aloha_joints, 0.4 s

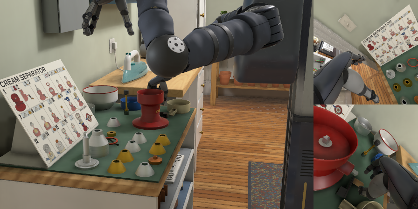R joints 69 72 -101 125 25 -55 79, 462 -291 67, 1 0 -100, 100 -3 1, 23, tips 15 21 124, 15 73 125, 6 43 75, -10 40 66, -22 39 59. L joints 74 51 -29 119 68 -116 46, 486 273 420, 0 1 -100, -100 0 0, 96, tips 15 12 123, 21 -106 124, 4 -106 125, -13 -107 122, -28 -104 102. Torso joints 709. Base. Camera 156 1319 517, 18 -95 -27, -98 -19 0
[1.292, 0.889, -0.504, 2.081, 1.186, -2.030, 0.796, 1.00, 0.015, 0.012, 0.123, 0.021, -0.106, 0.124, 0.004, -0.106, 0.125, -0.013, -0.107, 0.122, -0.028, -0.104, 0.102, 1.205, 1.265, -1.771, 2.177, 0.440, -0.952, 1.379, 0.24, 0.015, 0.021, 0.124, 0.015, 0.073, 0.125, 0.006, 0.043, 0.075, -0.010, 0.040, 0.066, -0.022, 0.039, 0.059, 0.709, 0.000, 0.000, 0.000]

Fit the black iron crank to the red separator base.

[1.292, 0.889, -0.504, 2.081, 1.186, -2.030, 0.796, 1.00, 0.015, 0.012, 0.123, 0.021, -0.106, 0.124, 0.004, -0.106, 0.125, -0.013, -0.107, 0.122, -0.028, -0.104, 0.102, 1.127, 1.223, -1.778, 2.109, 0.357, -0.904, 1.436, 0.24, 0.015, 0.020, 0.124, 0.015, 0.073, 0.125, 0.006, 0.044, 0.074, -0.010, 0.040, 0.066, -0.021, 0.039, 0.059, 0.709, 0.000, 0.000, 0.000]
